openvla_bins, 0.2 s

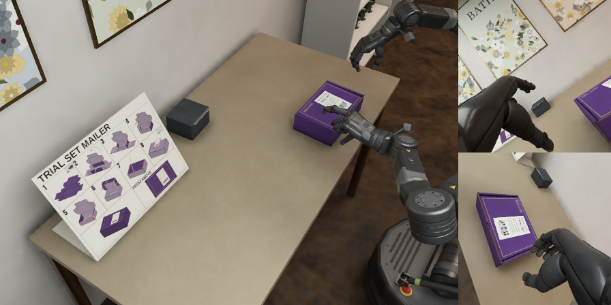R 494 -308 1547, 6 68 73, -100 6 2, 41, tips 16 19 124, 21 75 125, 5 75 125, -13 75 122, -28 77 109. L 331 -82 1341, -56 10 82, 50 83 23, 96, tips 15 12 123, 24 -104 125, 6 -106 126, -10 -40 66, -21 -39 59. Base. Camera 1089, 0 -69 -73

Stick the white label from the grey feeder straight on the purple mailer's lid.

138 113 135 127 128 139 108 128 128 128 128 128 128 128 128 128 128 128 128 128 128 128 128 128 128 128 128 128 255 128 128 128 128 128 128 128 128 128 128 128 128 128 128 128 128 128 128
